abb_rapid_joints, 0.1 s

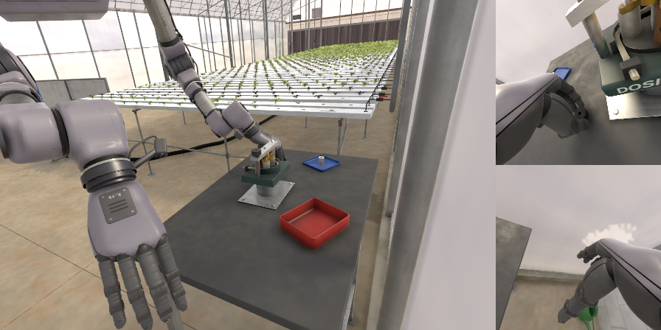R joints 29 -15 54 160 48 -168, 623 -6 134, 0 0 -100, 100 0 0, 96, tips 15 -12 123, 26 105 124, 5 106 125, -16 106 122, -40 102 103. L joints -27 19 83 -24 -40 80, 262 474 17, 0 0 -100, -62 -78 0, 22, tips 15 -28 124, 22 -66 125, 5 -64 125, -12 -43 56, -28 -40 51. Torso joints 700. Camera 928 -34 412, -77 48 -41, 56 83 -8
T_ROB_R: MoveAbsJ [29.2,-14.9,54.1,159.9,47.8,-168.3], vmax, fine, tool0;
T_ROB_R: g_MoveTo 96.0;
T_ROB_R: Set_thumb [15.0,-12.0,123.1];
T_ROB_R: Set_index [25.9,105.4,124.4];
T_ROB_R: Set_middle [5.0,106.3,125.3];
T_ROB_R: Set_ring [-16.1,106.2,121.7];
T_ROB_R: Set_little [-39.7,102.0,103.2];
T_ROB_L: MoveAbsJ [-26.8,19.1,83.3,-24.4,-39.8,80.1], vmax, fine, tool0;
T_ROB_L: g_MoveTo 22.3;
T_ROB_L: Set_thumb [15.2,-27.7,124.0];
T_ROB_L: Set_index [22.1,-65.5,125.2];
T_ROB_L: Set_middle [5.0,-64.4,124.6];
T_ROB_L: Set_ring [-11.8,-43.1,55.9];
T_ROB_L: Set_little [-27.7,-40.1,51.0];
Set_torso [699.6];

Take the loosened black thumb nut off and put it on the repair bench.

T_ROB_L: MoveAbsJ [-26.8,19.1,83.4,-24.3,-39.9,80.0], vmax, fine, tool0;
T_ROB_L: g_MoveTo 28.3;
T_ROB_L: Set_thumb [15.3,-23.2,124.0];
T_ROB_L: Set_index [22.6,-70.0,125.2];
T_ROB_L: Set_middle [5.0,-69.4,124.6];
T_ROB_L: Set_ring [-11.7,-42.7,57.4];
T_ROB_L: Set_little [-27.6,-39.7,52.0];
